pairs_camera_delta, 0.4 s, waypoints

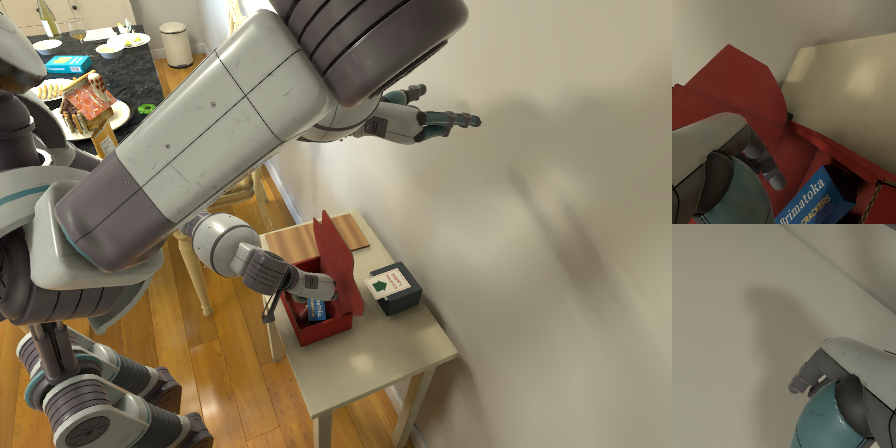R 198 -214 754, 85 -32 42, 53 59 -61, 83, tips 21 -14 152, 22 125 154, 8 55 93. L -55 203 1141, -6 36 93, -100 5 -8, 32, tips 22 -22 153, 22 -93 155, 9 -55 93. Camera 1015, 3 -73 -69

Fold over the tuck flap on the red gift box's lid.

R: position x=+0 y=+0 z=+0 grip=-1 thumb thumb_x=+0 thumb_y=+0 thumb_z=+0 index index_x=+0 index_y=+4 index_z=-2 middle middle_x=+0 middle_y=+0 middle_z=+0 | L: position x=-1 y=-51 z=-47 rotation rx=-2.3 ry=+0.9 rz=-3.0 grip=-15 thumb thumb_x=-1 thumb_y=-9 thumb_z=+0 index index_x=+1 index_y=+11 index_z=+0 middle middle_x=+0 middle_y=+0 middle_z=+0
